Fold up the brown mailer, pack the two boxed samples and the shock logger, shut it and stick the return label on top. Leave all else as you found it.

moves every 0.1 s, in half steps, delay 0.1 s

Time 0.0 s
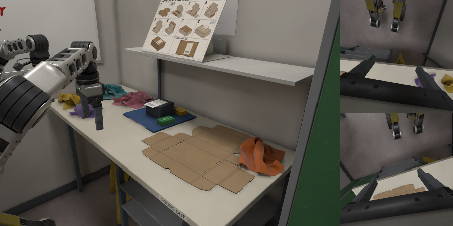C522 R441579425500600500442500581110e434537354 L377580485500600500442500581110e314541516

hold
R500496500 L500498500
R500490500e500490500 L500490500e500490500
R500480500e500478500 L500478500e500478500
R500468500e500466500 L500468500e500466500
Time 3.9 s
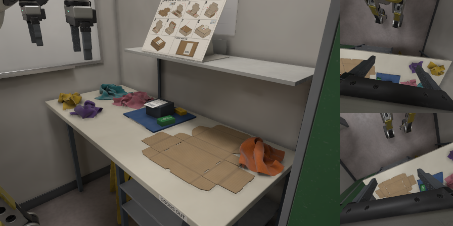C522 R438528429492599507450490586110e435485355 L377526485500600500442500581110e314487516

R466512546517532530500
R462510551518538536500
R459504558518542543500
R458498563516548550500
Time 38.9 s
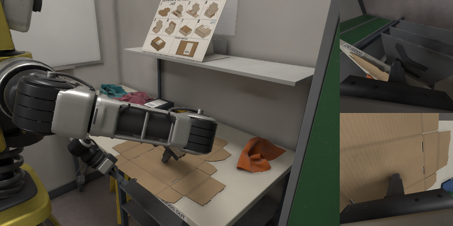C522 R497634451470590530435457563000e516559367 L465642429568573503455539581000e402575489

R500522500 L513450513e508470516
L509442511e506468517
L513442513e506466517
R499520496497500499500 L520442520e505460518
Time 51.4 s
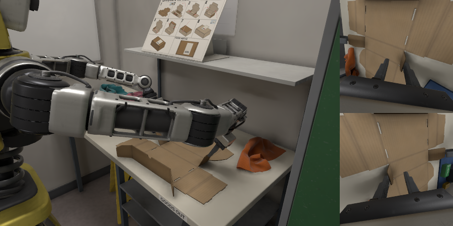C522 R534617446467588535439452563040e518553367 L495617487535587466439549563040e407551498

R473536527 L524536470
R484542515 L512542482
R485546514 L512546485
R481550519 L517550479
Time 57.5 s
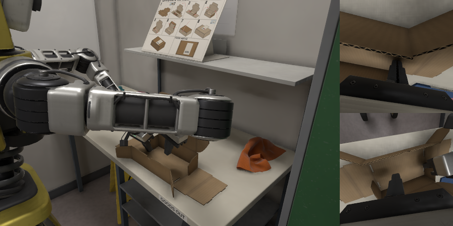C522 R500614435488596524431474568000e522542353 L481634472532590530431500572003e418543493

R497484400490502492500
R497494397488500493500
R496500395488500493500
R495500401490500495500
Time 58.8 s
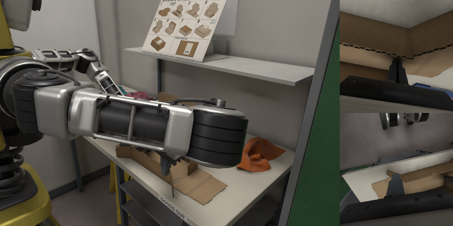C522 R499618404495599514430486570000e519541330 L481634472531590530431500572002e418543493

R507574500e502526513
R526546500e500512507
R550514503e499502498
R560498516e502496506
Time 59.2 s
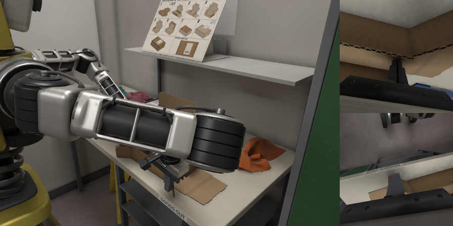C522 R505628404495599514430486570000e520544332 L481634472532590530431500572002e418543493

R558498527
R548500540
R536506551
R522510560
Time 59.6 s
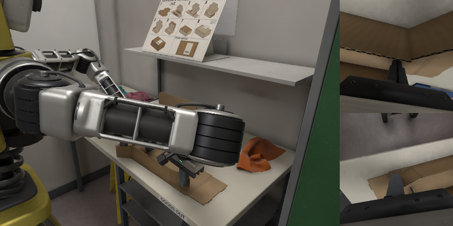C522 R515628412495599514430486570000e521545338 L481634472532590530431500572002e418543493

R507512562498500501500
R489514564497500502500 L497516499
R474514560494500506500
R462512548494500506500e496506560
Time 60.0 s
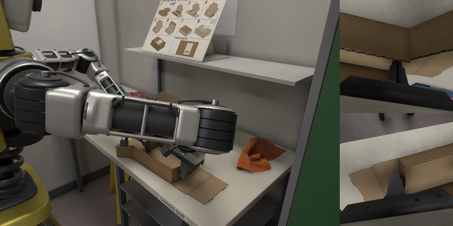C522 R513631425492599511431486571000e521548353 L481634472531590530430500572002e418543493

R455508537496500505500
R452506522495500503500
R453504509495500503500
R462502501
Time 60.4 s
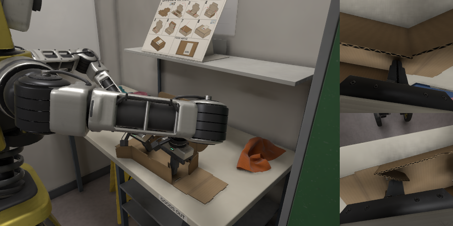C522 R503632430489599508431487571000e520549361 L481634472531590530430500572002e418543493

R470502498
R476502496
R482502495
hold
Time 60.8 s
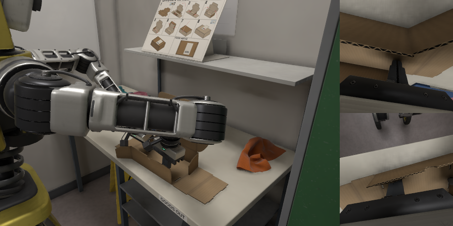C522 R498632429490599508431487571000e520549361 L481634472531590530431500572002e418543493

R502500499
R528482503
R554462506502500499500
R554454498503500498500
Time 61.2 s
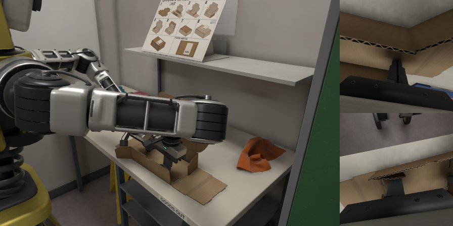C522 R503628430490599509431487571000e521547359 L481634472532590530431500572002e418543493

R542456487503500498500
R533456485503500498500
R530458483501500497500e505468475
R513466480494500494500e503468491
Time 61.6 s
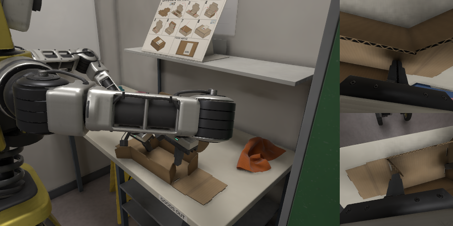C522 R511618426492599511431486571000e522542353 L481634472532590530431500572002e418543493

R496478479486500493500e501484502
R491508487e499502510
R496536498
R502536499
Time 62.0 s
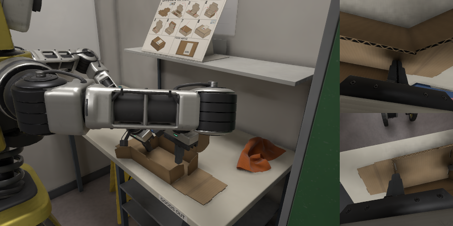C522 R510619424495600505430493571000e522541354 L481634472532590530431500572002e418543493

R500520500
R497518495
R499512491
R515490479505500504500
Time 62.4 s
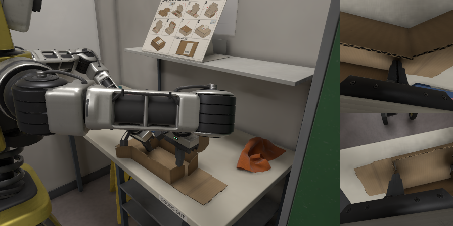C522 R511620424496600506430493571000e522541354 L481634472532590530431500572002e418543493

R536466467513500506540
R558460465520500501540
R569478462521498499540
R573506462517498501540
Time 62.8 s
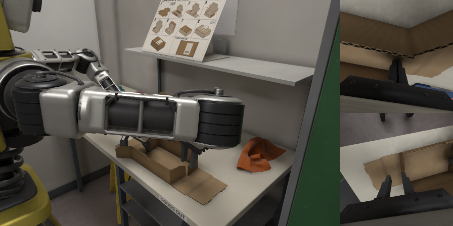C522 R521613416494598518430483569040e521540337 L481634472532590530431500572002e418543493

R572526465513500501530e492504462
R567544471506500506500e496512486
R558552479502500506500
R536538489
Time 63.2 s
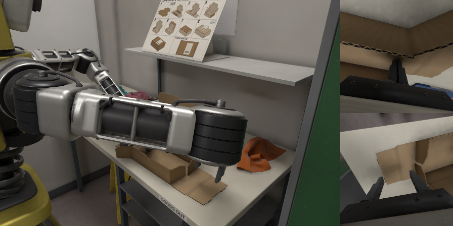C522 R536622410491597524431477568070e520543333 L481634472532590530431500572002e418543493

R513512498500500500500
hold
hold
R502524499 L498514501493500497500
R502546499 L498514501491500494500
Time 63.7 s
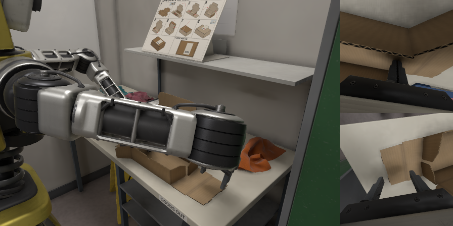C522 R537623409491597524430476568070e520544333 L481634472532590530431500572002e417543493

R500546500 L497514499492500495500
R499530503
R490516511
R483506521
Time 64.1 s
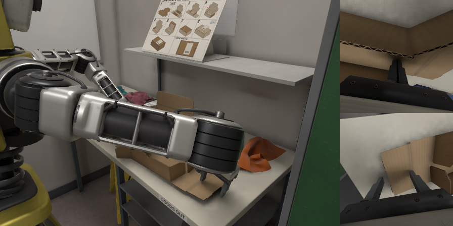C522 R537632409491597524431476568070e520547336 L481634472535590527431505572002e415543494

R485498517
R492494510
R494486506
R494480509
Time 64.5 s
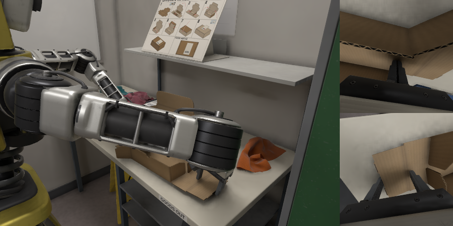C522 R534631412491597524431477568070e520547337 L481634472535590527431505572002e415543494

R489476512
R485474517
R479476523500498500500e505482516
R474480529496500498500e506482524
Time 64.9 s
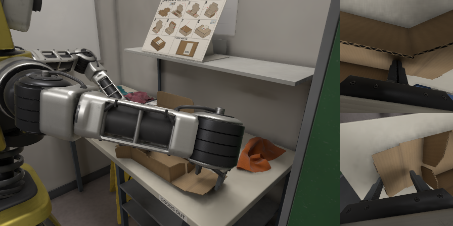C522 R533626413492597523431478569071e521544337 L481634472534590528431504572002e416543494

R466484536495500496500e505492530
R463488538495500496500
R463492538495500496500
R465498537494500494500
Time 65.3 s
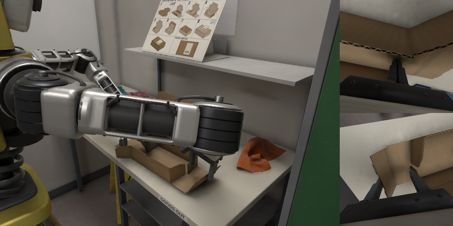C522 R527622420496598519430484570070e522542344 L481634472534590528431504572002e416543494

R466504536494500494500
R466510536494500494500
R469516532494500494500
R473520527495500496500
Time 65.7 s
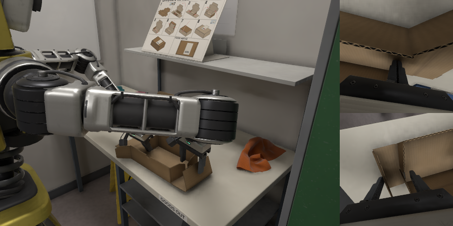C522 R521622427500599514430490571070e522543351 L481634472534590528431504572002e416543494

R480522520
R489520512
R511492491509498511500
R531466470519498519530e505486427
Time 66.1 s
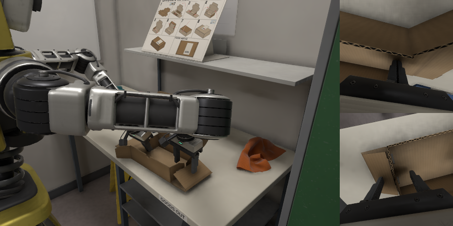C522 R516626431502599512429492570070e522545355 L481634472534590527431504572002e416543494

R540466459525498524500
R534484464526496526500
R522508476526496526500
R511524491526496526500
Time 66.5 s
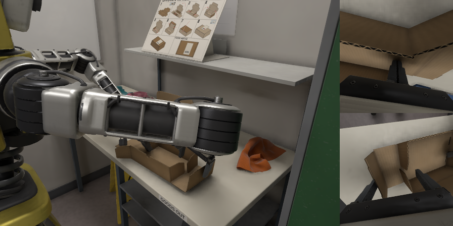C522 R524620423484594530432467565100e521546338 L481634472535590527431505572002e415543494

R498528501526496526500
R494522506525496524500
R496514505514498515500
hold
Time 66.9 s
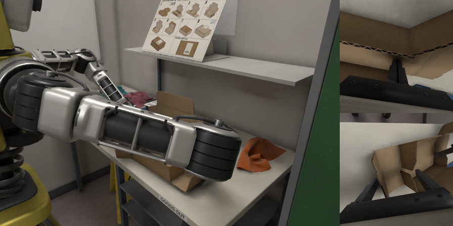C522 R523626423467582546438444555100e519553335 L481634472535590527431505572002e415543494

hold
R500500500500500500500
R498500504
R487500516
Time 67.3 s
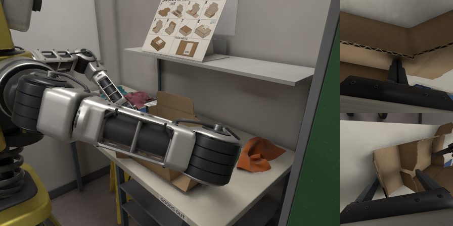C522 R523626423466582546438443555100e519553335 L481634472535590527431505572002e415543494

R473500527
R474492526
R478482524 L499514498498500501500
R478472524e506486513 L499514498502500506500
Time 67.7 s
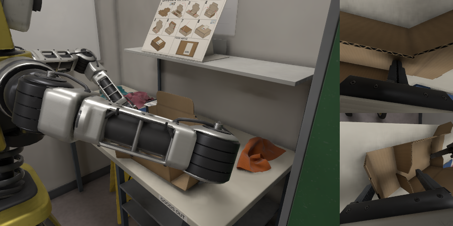C522 R520625426467583546438445556101e519552337 L481634472534590527431505572002e415543494

R475468528 L501516497508502509500
R474470529505498504500
R474476526507498507500
R483480521507498507500
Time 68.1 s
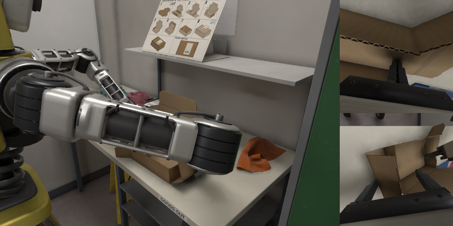C522 R515619431467582546439444555101e520549339 L481634473532589532430500571002e418543493

R485482517507498507500
R487486516510498508500
R488490515511498510500
R492492513509498511500
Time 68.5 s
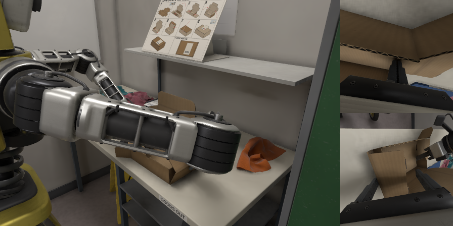C522 R512615434462577551441437551100e520551339 L481634473532589532430500571002e418543493

R494494509507498507474
R503504501505500504500
R510514493502500503467
R512518492501500502500
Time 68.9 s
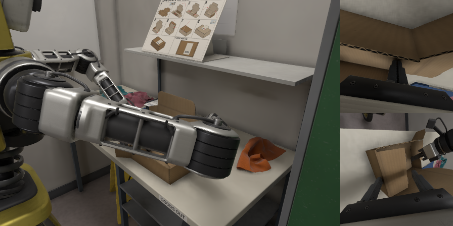C522 R512615434459573554444433548063e519552338 L481634473532589532430500571002e418543493

R508516495499500498494
R508516497488502489500
R504518499477502479496
R501518504474502474500
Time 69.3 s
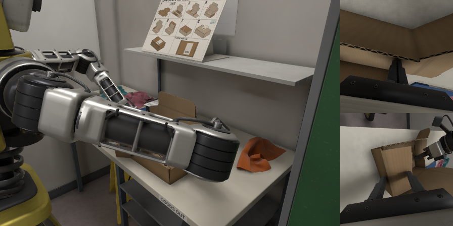C522 R513618433463578550441439552052e520551340 L481634473532589532430500571002e418543493

R499518503473504473495e510464541
R501516502471504474500
R503516501471504474494
R506518498473504473500
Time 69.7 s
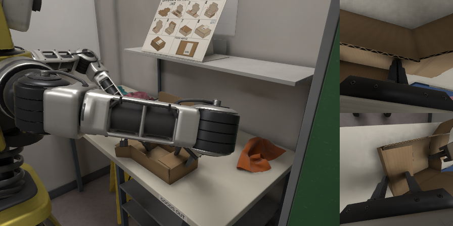C522 R513621433481593532432464564042e522544350 L481634473532589532430500571002e418543493

R508522497473504473492
R507524496474504474500
R507526496476504478496
R508530495482502483497
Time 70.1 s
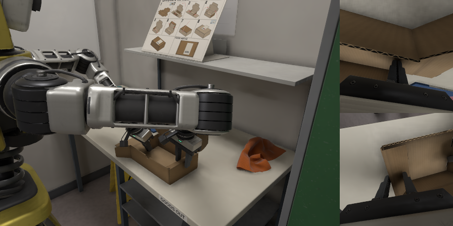C522 R514625433501599514430491571030e521542361 L481634473532589532430500571002e418543493

R507536496489500490500
R504536495493500497500
R502532496
R502520499
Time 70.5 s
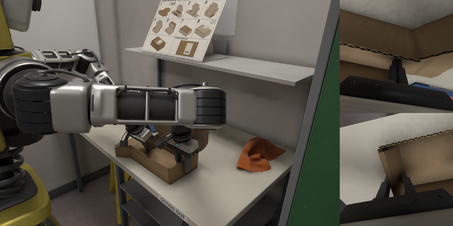C522 R515631432507600507430500572031e520545365 L481634473532589532430500571002e418543493

R503510498500500500485
R507504493
R511502491499500498490
R511500491496500498490e502490499
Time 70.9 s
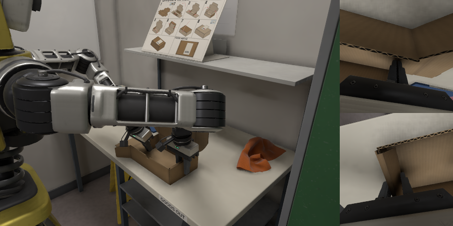C522 R515632432506599508431498572021e520545363 L481634473532589532430500571002e418543493

R511498491496500498490
R507498493498498497491
R505500497498498497493
R503500501499498498495
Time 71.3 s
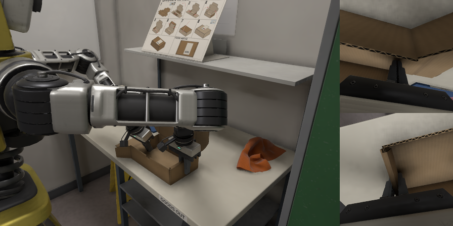C522 R517631430507600507431500572009e521544363 L481634472533589531430500572002e418543493

R503498501500498500495
hold
hold
R500500500500500500509
hold
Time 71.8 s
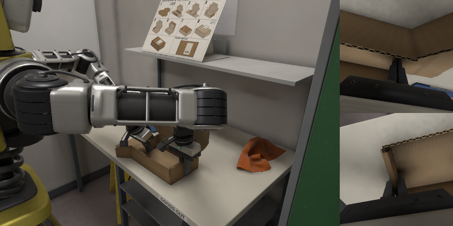C522 R517631430507600506430501572008e521543364 L481634472533589531430500572002e418543493

hold
R500502500
R500508500
R501514502
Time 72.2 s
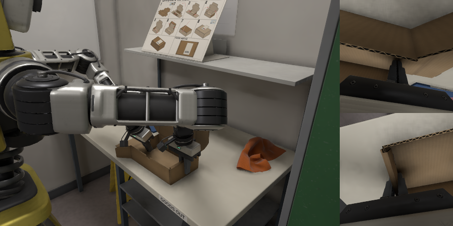C522 R517631430508599506431501572009e521544363 L481634472533589531430500572002e418543493

R501512502500498500509
hold
hold
hold
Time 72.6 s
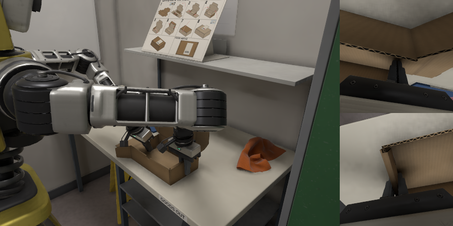C522 R517632430508599507430500572010e521544363 L481634472532589531430500572002e418543493

hold
hold
R500508500498500501490 L494514499496500505522
hold
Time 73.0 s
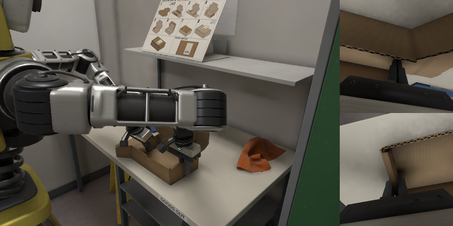C522 R517632430508599507430500572010e521544364 L481634472532589531430500572003e418543493

hold
L495514503
R499506498500500500500 L489494498
R496506498500502500500 L476456485e489462512
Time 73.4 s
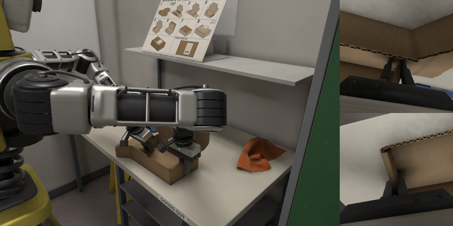C522 R517632431508599507431500572009e521544363 L481634472532590530430500572024e417543493

R494506499 L469422475498502501500e484442515
L460416469497502502500e477442515
L449428466487502506500e464448521
L437448462476504511500
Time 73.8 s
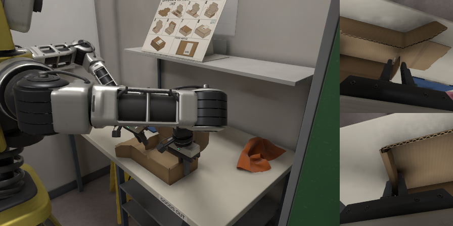C522 R516632430508599507431500573009e521544364 L473619466530591527431501573024e412531497

L432462461471504514476
L427480462469504515500
L433504463469504515500
L442534466472502516500e468522514
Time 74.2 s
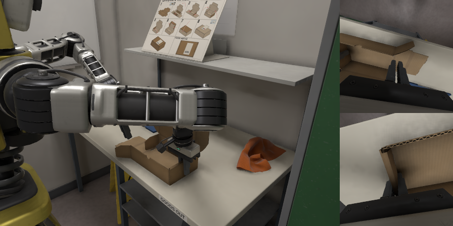C522 R516632430508599507431501573009e521544364 L458612458522597506433510574000e400529502

L459564474480502513500e492534505
L481586489
L496574512
L502536539
